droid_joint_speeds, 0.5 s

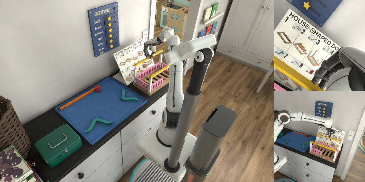R joints 49 29 75 19 59 -79, 609 -462 232, 5 -3 -100, 100 -6 5, 12, tips 22 50 176, 34 83 178, 9 83 178, -14 61 80, -31 59 72. Torso joints 571. Base. Camera -237 675 1086, 49 -57 -67, -75 -66 2

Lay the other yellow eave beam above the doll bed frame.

[0.00, 0.00, 0.01, 0.01, -0.02, -0.01, 1.00, 0.000, 0.000, 0.000, 0.000, 0.000, 0.000, 0.000, 0.000, 0.000, 0.000, 0.000, 0.000, 0.000, 0.000, 0.000, 0.000, 0.000, 0.000, 0.000]
